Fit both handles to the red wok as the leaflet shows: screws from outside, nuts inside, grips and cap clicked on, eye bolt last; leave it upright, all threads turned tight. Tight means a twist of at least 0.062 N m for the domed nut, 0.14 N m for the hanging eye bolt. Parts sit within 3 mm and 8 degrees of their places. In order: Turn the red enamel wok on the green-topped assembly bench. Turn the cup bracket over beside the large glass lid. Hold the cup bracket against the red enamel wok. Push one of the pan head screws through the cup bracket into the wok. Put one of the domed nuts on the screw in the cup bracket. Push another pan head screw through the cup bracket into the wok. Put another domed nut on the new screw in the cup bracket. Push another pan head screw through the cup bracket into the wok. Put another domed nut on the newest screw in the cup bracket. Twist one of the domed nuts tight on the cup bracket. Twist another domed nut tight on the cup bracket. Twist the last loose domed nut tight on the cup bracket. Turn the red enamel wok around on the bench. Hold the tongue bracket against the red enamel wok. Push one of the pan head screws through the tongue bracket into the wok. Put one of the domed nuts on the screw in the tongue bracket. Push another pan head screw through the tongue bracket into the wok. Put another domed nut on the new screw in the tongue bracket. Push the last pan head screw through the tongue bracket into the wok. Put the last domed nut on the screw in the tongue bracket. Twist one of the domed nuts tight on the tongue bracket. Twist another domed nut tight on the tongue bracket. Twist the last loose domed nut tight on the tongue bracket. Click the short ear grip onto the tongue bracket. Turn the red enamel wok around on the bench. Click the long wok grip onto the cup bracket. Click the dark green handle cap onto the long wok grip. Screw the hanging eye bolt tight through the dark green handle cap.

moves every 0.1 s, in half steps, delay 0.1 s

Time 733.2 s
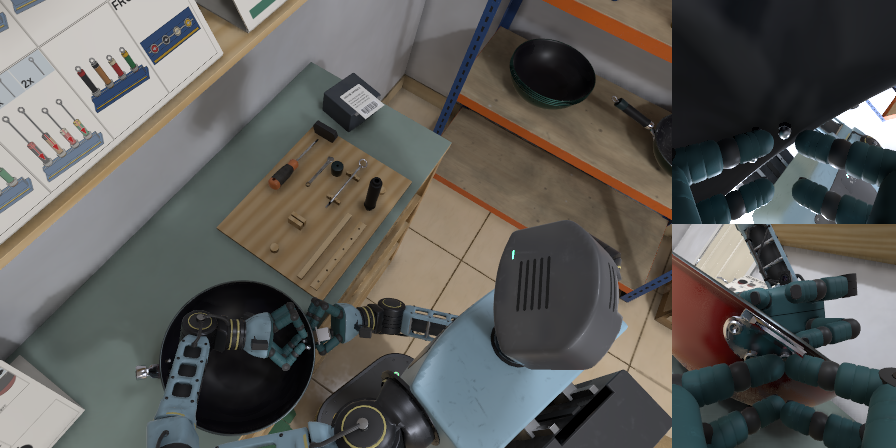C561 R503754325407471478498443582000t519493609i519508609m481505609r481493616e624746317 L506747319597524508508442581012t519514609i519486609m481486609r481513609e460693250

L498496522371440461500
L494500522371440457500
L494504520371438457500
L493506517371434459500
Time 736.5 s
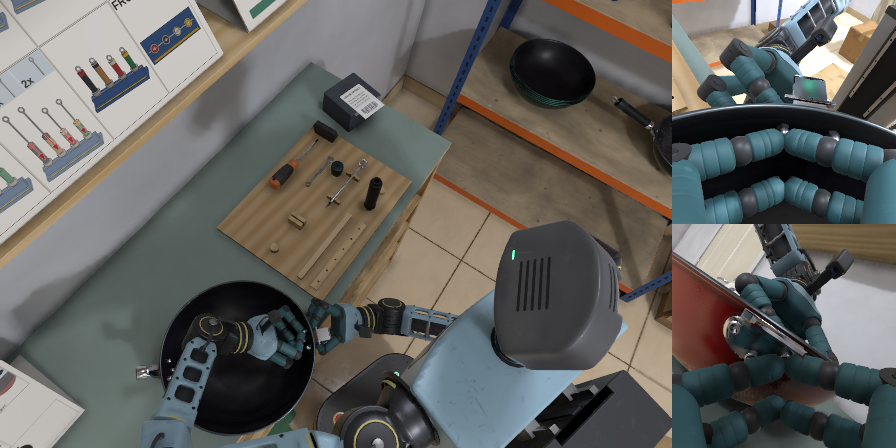C561 R503754325407471478498443582000t519493609i519508609m481505609r481493616e624746318 L502755321581555518527492404000t519507610i519492610m481494609r481507609e459681248

L501490518615550541500i500508494m500506496
L503488518617550542500
L503486516619550540500t500494495i500509494m500507495r500493495
L505484512623548538500
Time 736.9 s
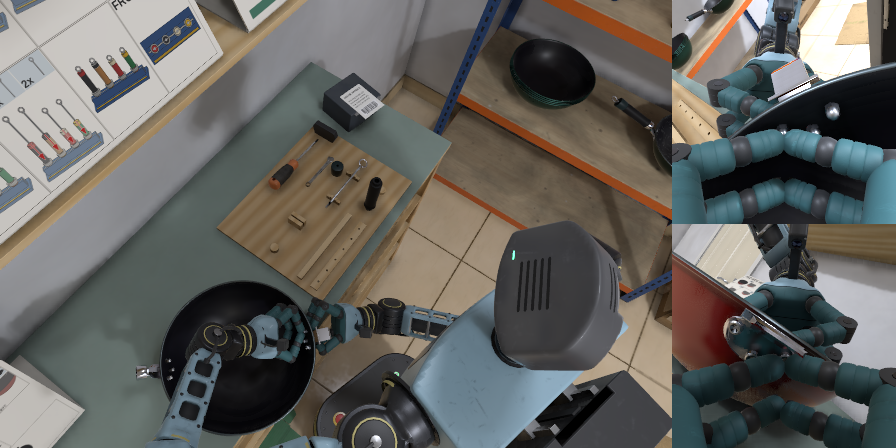C561 R503754325407471478498443582000t519493609i519508609m481505609r481493616e624746318 L502754324576557532496553415000t519507610i519493609m481495608r481506608e461683241

L507482509624548534500t500493494i500510493m500508494r500492494
L509480507626548532500
L510480503626550530500t500492494i500511491m500509493r500491493
L510480499626552530500
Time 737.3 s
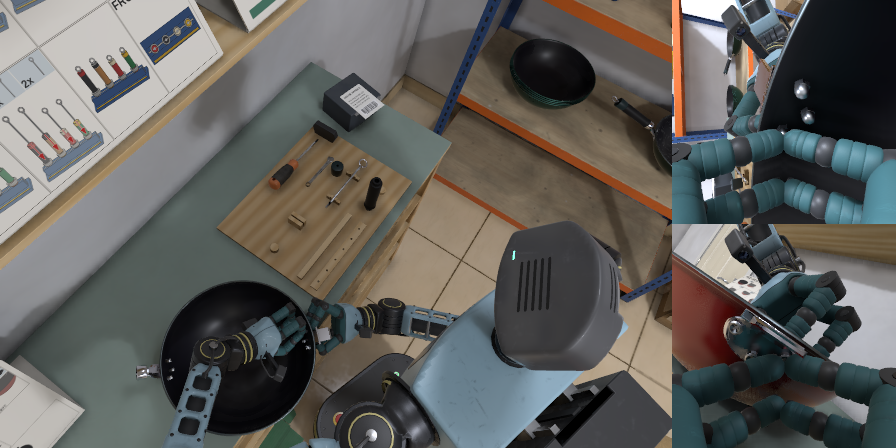C561 R503754325407471478498443582000t519493609i519508609m481505609r481493616e624746318 L502751326576544547465589472000t519507609i519493609m481495608r481506608e463685236

L512482495624556530500i500512490m500510492r500490492
L513482493618554528500t500491493i500513490
L510488495585540521500
L506492496549522512500i500514489m500511491r500489491
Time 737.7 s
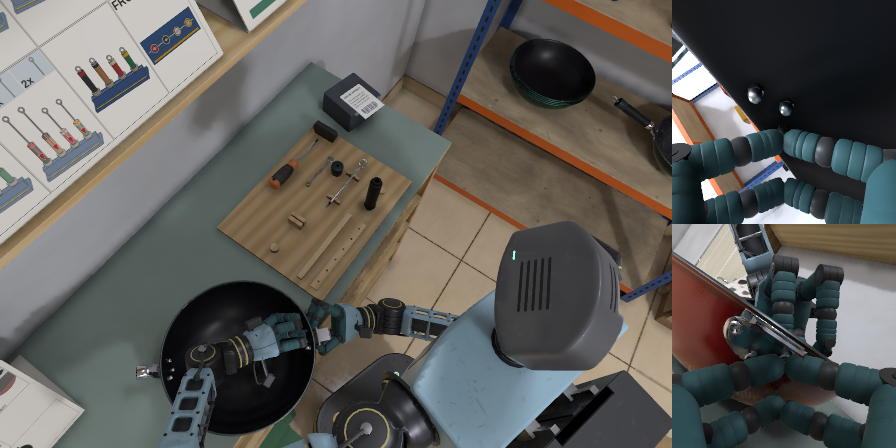C561 R503754324407471478498443582000t519493609i519508609m481505609r481493616e624746317 L504748326585525546454577544000t519506609i519493610m481495608r481506608e462688240

Lt500490492i500515487m500512490r500488490
L504498498
hold
Lt500489491i500516486m500513489r500487489
